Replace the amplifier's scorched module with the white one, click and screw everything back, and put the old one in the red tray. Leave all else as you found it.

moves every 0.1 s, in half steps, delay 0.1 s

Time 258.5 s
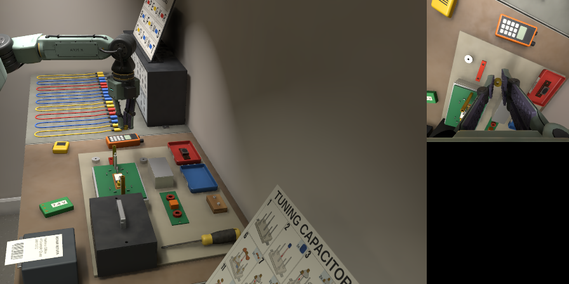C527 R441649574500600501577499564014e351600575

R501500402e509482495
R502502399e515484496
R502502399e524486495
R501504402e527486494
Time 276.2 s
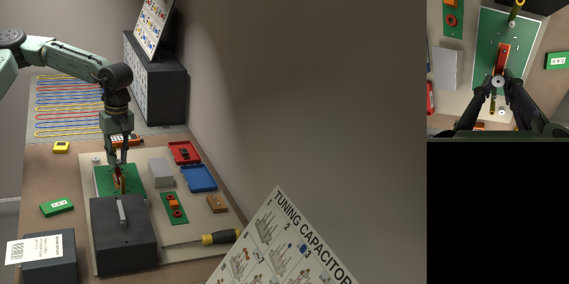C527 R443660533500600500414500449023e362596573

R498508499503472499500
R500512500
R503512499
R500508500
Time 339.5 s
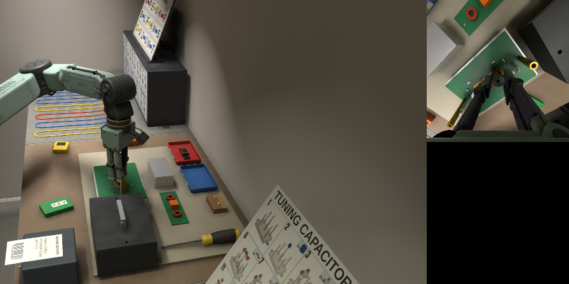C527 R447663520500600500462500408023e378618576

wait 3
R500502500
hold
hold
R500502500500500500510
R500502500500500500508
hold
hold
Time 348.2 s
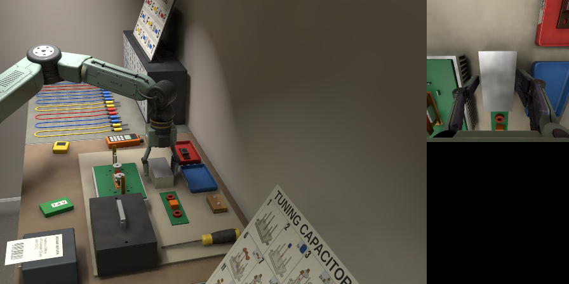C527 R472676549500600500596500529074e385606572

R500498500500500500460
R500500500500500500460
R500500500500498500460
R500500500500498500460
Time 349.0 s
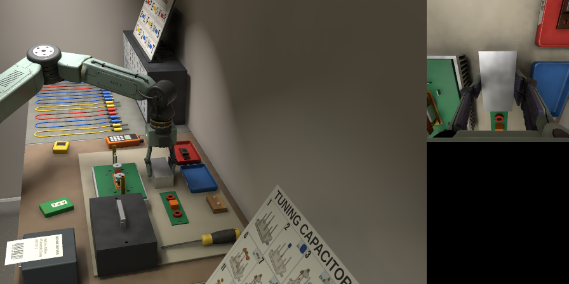C527 R472676549500600500595500530055e385606572

hold
R500452500
R500404500
R498382499e496448485
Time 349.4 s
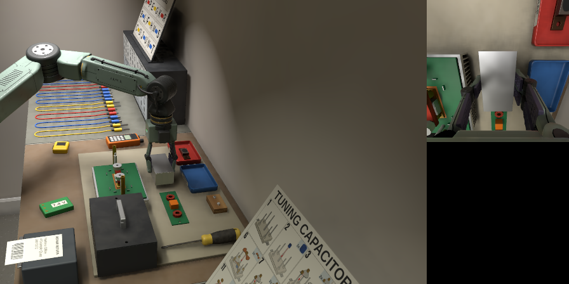C527 R472666549501600500595499530055e384602571

R497388497e499460487
R487396490e497476492
R471410477
R445448456
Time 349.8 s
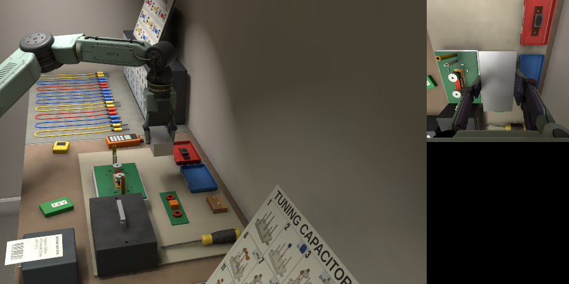C527 R469643546501600500595499530055e382595569

R422482438e449480506
R412500431e442482508
R413508430e453506512
R430528441e472536520
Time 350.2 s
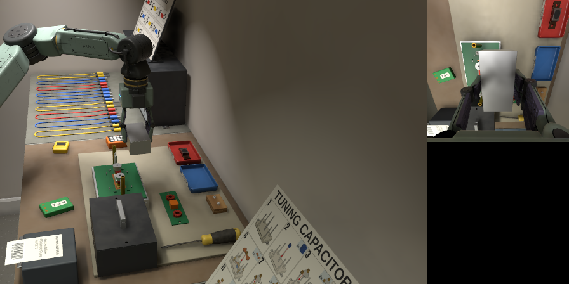C527 R451641532501600501595499530055e370592571

R450550459e483540519
R473566477
R489572491
R498572499
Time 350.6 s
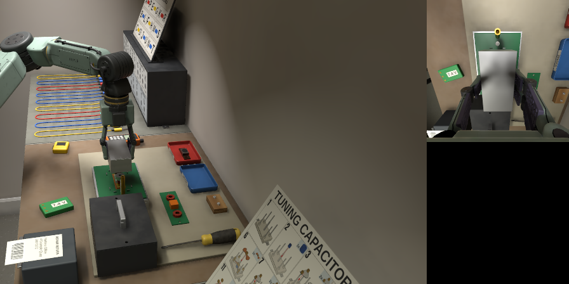C527 R445654526500600500595500530055e368601574

R500568500e503530508
R500542500e501512503
hold
hold
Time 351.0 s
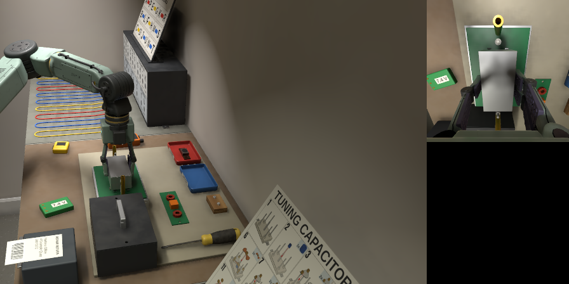C527 R445664526500600500595500530055e369605575

hold
R500502500
R502506501
R502508501
R502506501
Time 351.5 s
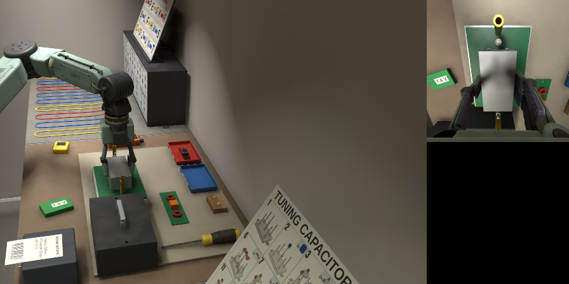C527 R445665526500600500595500530055e369605575

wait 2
R500500500
hold
R500502500
R500506500
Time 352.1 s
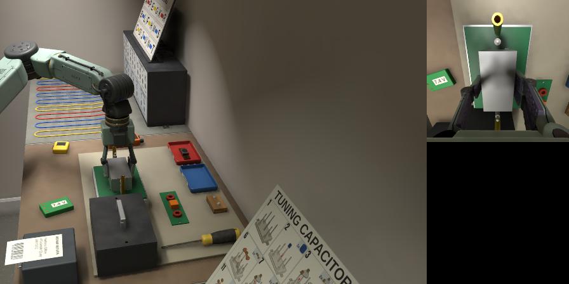C527 R445665526500600500595500530055e369606576

R500512500
R500516500
R500522500
R500530500
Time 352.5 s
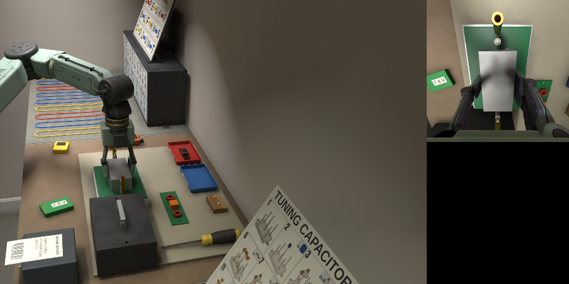C527 R445666526501600500595500530055e369606576

R500534500
hold
hold
R500532500
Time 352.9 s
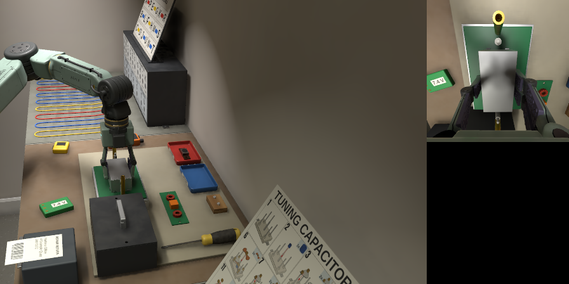C527 R445666526501600500595499530055e369607576

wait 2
R502522501
R500514500
R500506500
R500498500
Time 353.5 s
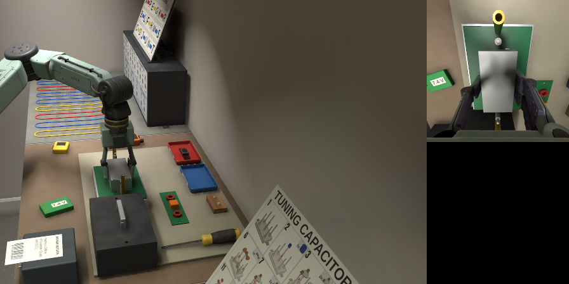C527 R445666526501600500595499530055e369607576

hold
hold
R502498501499500502519
hold
hold
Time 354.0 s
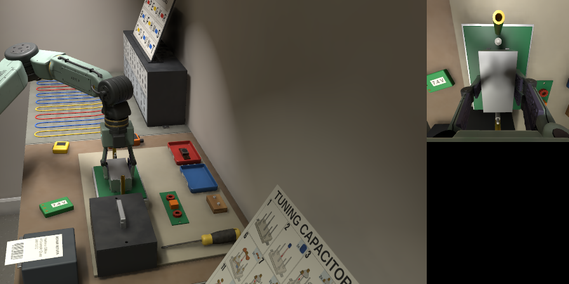C527 R445666526501600500595499531057e369607576

hold
R498500499
hold
R500494500e499490497
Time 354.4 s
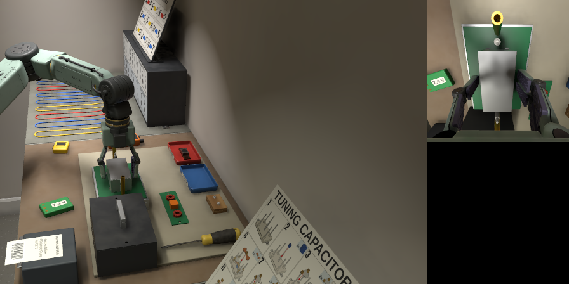C527 R445666526500600500595500530074e369607576

R500460500e499474493
R503424499500500500462e503464488
R522418490e522462484
R545434482e548466479
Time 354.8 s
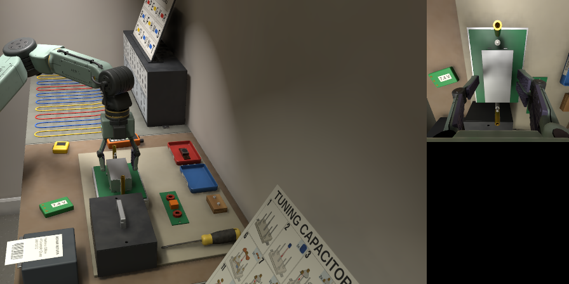C527 R446655526500600500595500530071e370600574

R570466474e574478475
R586490468e590488469
R592502464e594496464
R592502464e592498459
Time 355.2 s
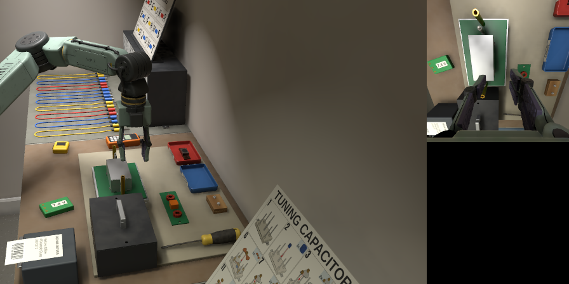C527 R462649520499600500595501530039e389597567

R591504465e584502458
R589510466e580508456
R573538473e564520467
R550568480501500498500e547534481
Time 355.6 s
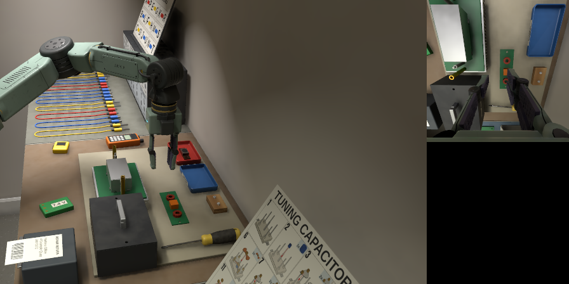C527 R479649513499600500595501530036e402597560

R526586491e525542498
R508588497e509544508
R500558500e500528509
R499522502e498508504
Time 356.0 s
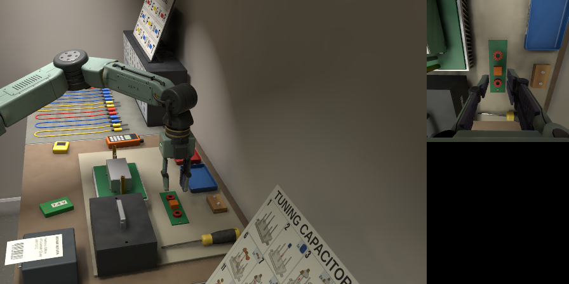C527 R486668511499600500595501530036e409607559

hold
hold
R498520499
R498538499
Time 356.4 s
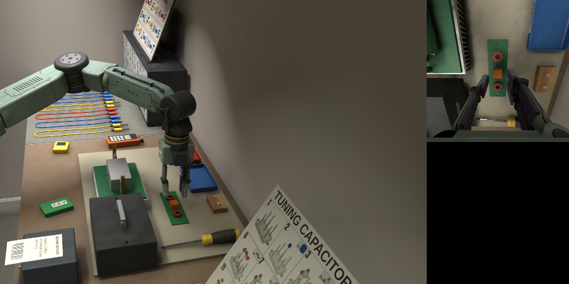C527 R486669511500600500595500530036e409606559

R500548500
R500542500
R500526500
hold
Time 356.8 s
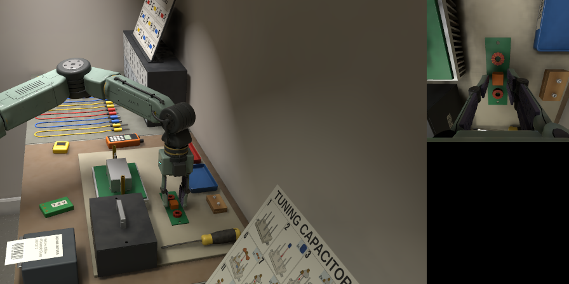C527 R485678511500600500595500530036e410612560

hold
R498500499500500500464
hold
R500500500
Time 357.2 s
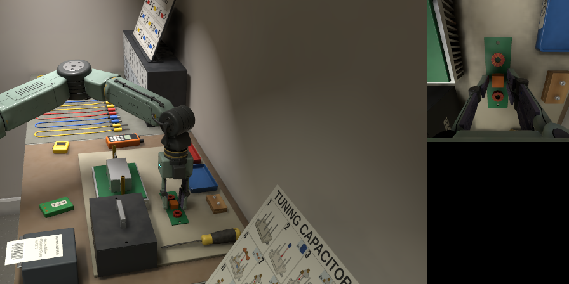C527 R485679511500600500595500530034e410612560

hold
hold
hold
hold
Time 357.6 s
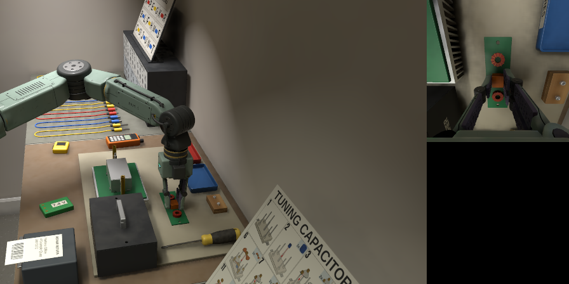C527 R485679511500600500595500530021e410612560

hold
hold
hold
R500452500e495470496
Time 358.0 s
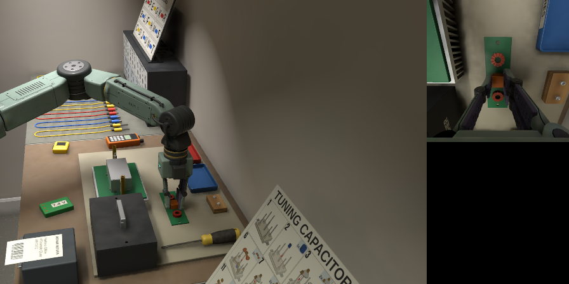C527 R485679511500600500595500530021e410612560

R500404500e493446491
R500384500e494446489
R497392501e492450488
R483400508e480452496
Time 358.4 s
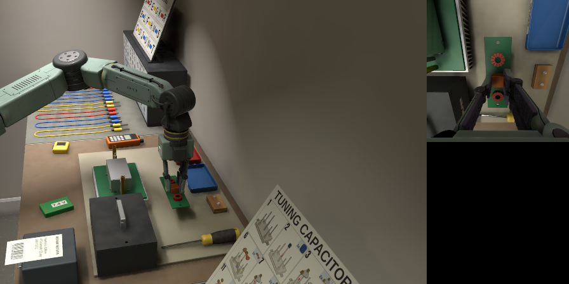C527 R485659511500600500595500530021e408601558

R461416516e463460510
R430450526e436474531
R408486536e417490545
R397502541e405500548
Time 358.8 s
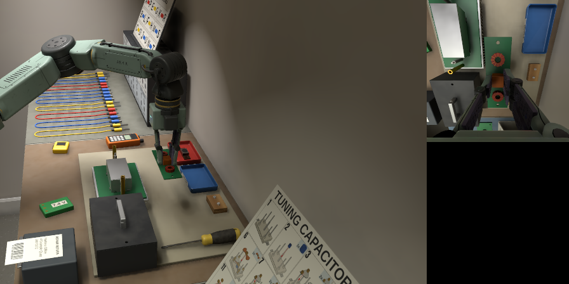C527 R474644515501600500595499530021e395595564

R393504541e400504544
R396510540e398510539
R405520537e406516531
R435542524e438524523
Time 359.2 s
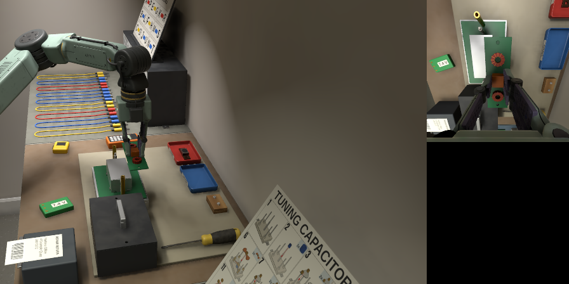C527 R454645523501600500595499530021e378596570

R469556511e471528516
R490540502e492518508
R497514501
hold
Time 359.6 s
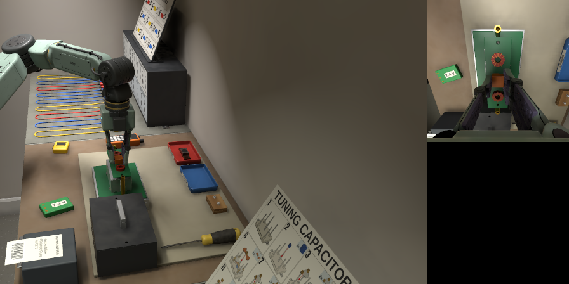C527 R445654526500600500595500530021e369600574

hold
R500502500
R500506500
R500508500
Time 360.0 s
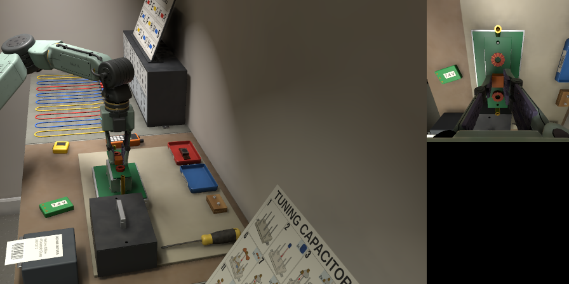C527 R445655526500600500595500530021e369601574

R500506500
R500504500
hold
hold
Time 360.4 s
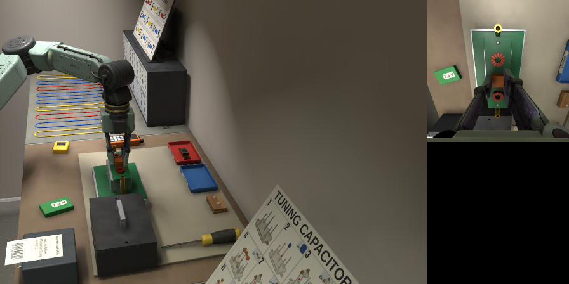C527 R445656526500600500595500530021e369601574

hold
R500506500
R500512500
R500516500
R500522500
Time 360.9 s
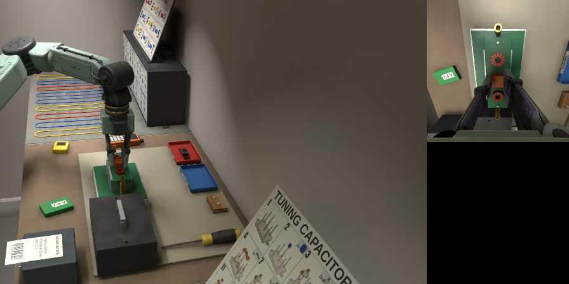C527 R445657526500600500595500530021e369602575

R500528500
R500532500
R500534500
hold
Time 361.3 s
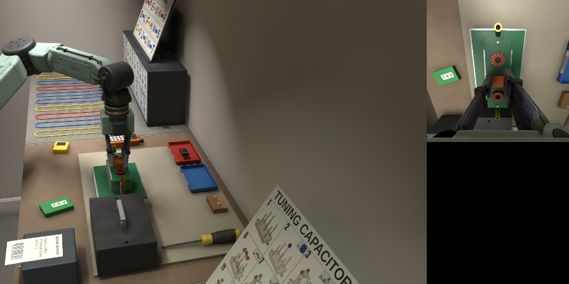C527 R445657526500600500595499530021e369603575

hold
R500526500
R500516500
R500508500e496496500
R500500500
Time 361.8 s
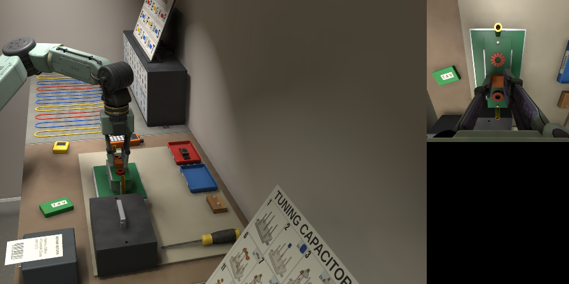C527 R445657526500600500595499530021e369602575

R500498500
hold
hold
R500498500499500502515
hold
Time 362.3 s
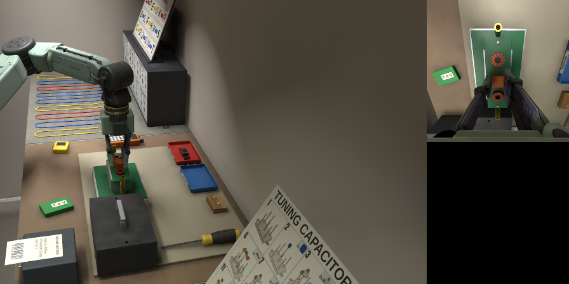C527 R445657526500600500595500530021e369602574

hold
hold
hold
hold
